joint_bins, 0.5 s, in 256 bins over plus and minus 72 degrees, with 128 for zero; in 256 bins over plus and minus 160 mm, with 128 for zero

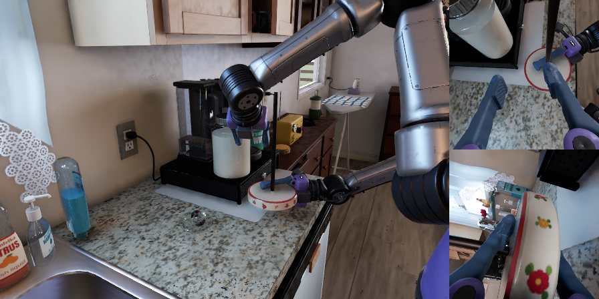R joints 76 -20 -116 50 -101 -25 -77, 494 346 78, 21 98 0, 0 0 -100, 26. L joints 151 -11 123 120 82 75 58, 439 408 264, 62 -33 -71, -47 -88 0, 52. Torso joints 270. Camera -247 649 496, 91 -23 -34, -25 -97 -2

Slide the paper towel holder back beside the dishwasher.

128 128 128 128 128 128 128 0 131 114 143 131 136 121 137 133 128
